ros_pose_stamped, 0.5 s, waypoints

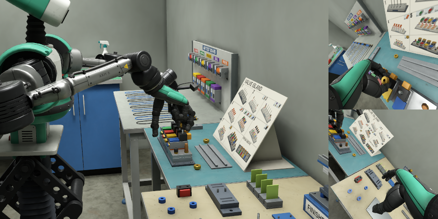R 398 -305 254, 1 -1 -100, 94 35 1, 82, tips 15 -2 124, 24 95 126, 7 95 125, -10 40 66, -21 39 59. L 516 179 126, 0 0 -100, -49 -87 0, 17, tips 15 -31 124, 24 -63 125, 6 -62 126, -10 -43 56, -22 -42 51. Base. Camera 218 -1355 582, 15 96 -25, 99 -16 -2
right_pose: {position: {x: 0.3985, y: -0.3047, z: 0.2541}, orientation: {x: 0.570, y: 0.822, z: 0.000, w: 0.006}}
right_gripper: {position: 0.0824}
right_thumb: {thumb_x: 0.0152, thumb_y: -0.0022, thumb_z: 0.1245}
right_index: {index_x: 0.0238, index_y: 0.0952, index_z: 0.1257}
right_middle: {middle_x: 0.0066, middle_y: 0.0954, middle_z: 0.1251}
right_ring: {ring_x: -0.0098, ring_y: 0.0405, ring_z: 0.0661}
right_little: {little_x: -0.0212, little_y: 0.0387, little_z: 0.0595}
left_pose: {position: {x: 0.5159, y: 0.1792, z: 0.1261}, orientation: {x: -0.968, y: 0.252, z: 0.000, w: 0.002}}
left_gripper: {position: 0.0170}
left_thumb: {thumb_x: 0.0147, thumb_y: -0.0308, thumb_z: 0.1238}
left_index: {index_x: 0.0239, index_y: -0.0632, index_z: 0.1251}
left_middle: {middle_x: 0.0063, middle_y: -0.0623, middle_z: 0.1256}
left_ring: {ring_x: -0.0103, ring_y: -0.0430, ring_z: 0.0559}
left_little: {little_x: -0.0221, little_y: -0.0423, little_z: 0.0507}
base: {forward: 0.0000, left: 0.0000, turn_left: 0.000}

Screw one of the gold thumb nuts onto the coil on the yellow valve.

right_pose: {position: {x: 0.3986, y: -0.3046, z: 0.2541}, orientation: {x: 0.570, y: 0.822, z: 0.000, w: 0.006}}
right_gripper: {position: 0.0828}
right_thumb: {thumb_x: 0.0153, thumb_y: -0.0029, thumb_z: 0.1245}
right_index: {index_x: 0.0238, index_y: 0.0953, index_z: 0.1257}
right_middle: {middle_x: 0.0066, middle_y: 0.0952, middle_z: 0.1251}
right_little: {little_x: -0.0210, little_y: 0.0386, little_z: 0.0595}
left_pose: {position: {x: 0.5167, y: 0.1793, z: 0.1188}, orientation: {x: -0.901, y: 0.434, z: 0.000, w: 0.003}}
left_gripper: {position: 0.0022}
left_thumb: {thumb_x: 0.0161, thumb_y: -0.0497, thumb_z: 0.1177}
left_index: {index_x: 0.0225, index_y: -0.0535, index_z: 0.1220}
left_middle: {middle_x: 0.0062, middle_y: -0.0526, middle_z: 0.1212}
left_ring: {ring_x: -0.0106, ring_y: -0.0425, ring_z: 0.0557}
left_little: {little_x: -0.0217, little_y: -0.0423, little_z: 0.0506}
base: {forward: -0.0001, left: -0.0001, turn_left: 0.000}
